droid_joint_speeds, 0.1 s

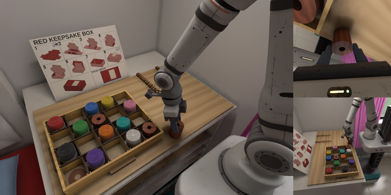R joints -16 17 141 -10 39 -13, 321 51 83, -24 -18 -95, 61 -79 0, 53. Torso joints 520. Base. Camera 75 399 593, 58 -44 -68, -57 -82 5

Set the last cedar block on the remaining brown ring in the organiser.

[0.00, -0.29, -0.02, 0.06, 0.30, -0.08, 0.60, 0.001, 0.000, 0.000, 0.00]
